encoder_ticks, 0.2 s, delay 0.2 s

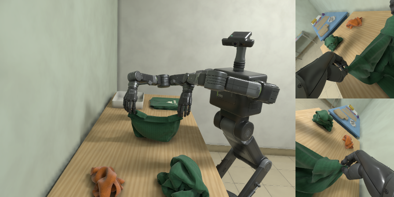R joints 75 43 -59 72 92 -71 -35, 593 -244 202, 3 1 -100, 56 83 2, 0, tips 16 48 121, 27 55 126, 5 57 126, -13 49 122, -27 51 109. L joints 105 -9 -97 101 85 -106 154, 336 -95 202, -3 -10 -99, -71 -70 9, 0, tips 17 -47 121, 22 -60 125, 4 -59 124, -13 -55 122, -28 -57 109. Torso joints 312. Base. Camera 1119 932 678, -45 -84 -29, -89 46 5
2902,2540,1373,2862,3098,1238,1654,0,16,48,121,27,55,126,5,57,126,-13,49,122,-27,51,109,3242,1945,940,3199,3014,846,3795,0,17,-47,121,22,-60,125,4,-59,124,-13,-55,122,-28,-57,109,312,0,0,2048

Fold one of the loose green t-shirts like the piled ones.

2884,2500,1335,2864,3037,1317,1671,0,20,74,105,19,36,116,5,45,120,-13,50,122,-27,51,109,3176,1994,914,3278,2959,799,3860,0,19,-72,105,20,-39,116,4,-51,121,-13,-55,122,-28,-58,109,312,0,0,2048
